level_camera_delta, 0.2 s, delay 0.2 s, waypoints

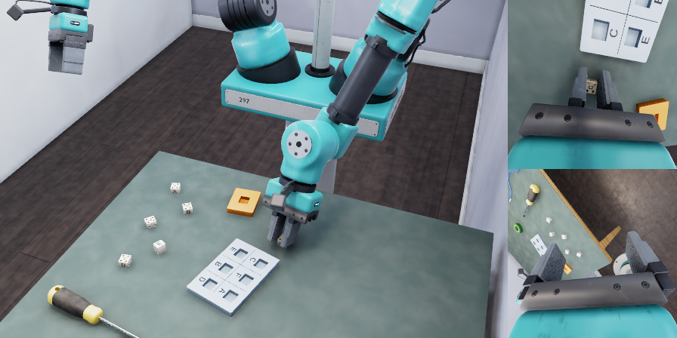R -388 529 1042, -12 86 -49, -55 36 75, 94. L 53 750 773, -25 90 -36, -82 0 58, 18. Camera 778, 0 61 80, 100 0 0

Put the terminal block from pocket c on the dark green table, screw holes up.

R500500500 L500501500502500500509
